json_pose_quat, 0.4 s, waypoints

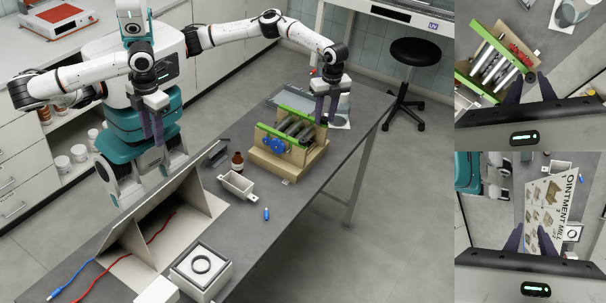R 400 -200 315, 1 0 -100, 100 4 1, 40. L 579 395 165, 0 0 -100, 49 87 0, 40. Base. Camera 1238 -719 1122, -54 52 -66, 69 72 0
{"right": {"position": [0.400, -0.200, 0.315], "rotation": [0.001, 0.694, 0.720, 0.003], "gripper": 0.040}, "left": {"position": [0.579, 0.395, 0.165], "rotation": [0.001, -0.254, -0.967, -0.002], "gripper": 0.040}, "base": [0.000, 0.000, 0.000]}

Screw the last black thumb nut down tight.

{"left": {"gripper": 0.000}}
